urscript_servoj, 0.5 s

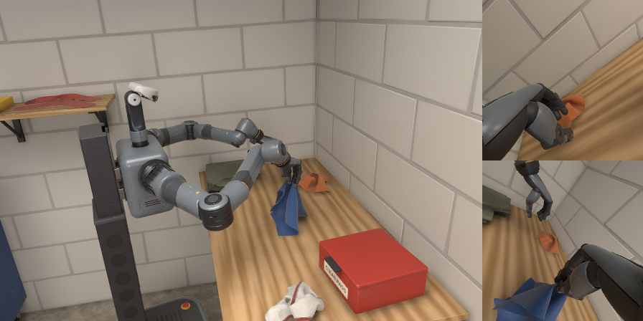R joints 38 82 -26 123 78 -55 19, 580 -221 201, 15 7 -99, 83 53 16, 0, tips 13 39 124, 24 49 125, 6 53 126, -13 48 121. L joints 71 51 -64 108 44 -70 66, 654 39 184, 17 -3 -98, -97 18 -17, 26, tips 17 -25 123, 25 -68 124, 6 -68 124, -14 -68 121. Torso joints 567. Base. Camera -79 -1425 844, 33 87 -37, 92 -38 -6
servoj([0.6549, 1.4393, -0.4615, 2.1546, 1.3599, -0.9616, 0.3338]) # right
rq_move(255) # right
set_thumb([0.013, 0.039, 0.124]) # right
set_index([0.024, 0.049, 0.125]) # right
set_middle([0.006, 0.053, 0.126]) # right
set_ring([-0.013, 0.048, 0.121]) # right
servoj([1.2471, 0.8930, -1.1111, 1.8821, 0.7672, -1.2265, 1.1457]) # left
rq_move(186) # left
set_thumb([0.017, -0.025, 0.123]) # left
set_index([0.025, -0.068, 0.124]) # left
set_middle([0.006, -0.068, 0.124]) # left
set_ring([-0.014, -0.068, 0.121]) # left
set_torso([0.567])
set_base([0.000, 0.000, 0.0000])

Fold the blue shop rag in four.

servoj([0.6594, 1.4061, -0.5051, 2.1428, 1.0844, -0.9934, 0.6612]) # right
set_thumb([0.023, 0.080, 0.101]) # right
set_index([0.022, 0.025, 0.112]) # right
set_middle([0.006, 0.038, 0.117]) # right
rq_move(185) # left
set_thumb([0.016, -0.025, 0.123]) # left
set_index([0.026, -0.068, 0.124]) # left
set_ring([-0.015, -0.068, 0.121]) # left
set_base([0.000, 0.000, -0.0001])
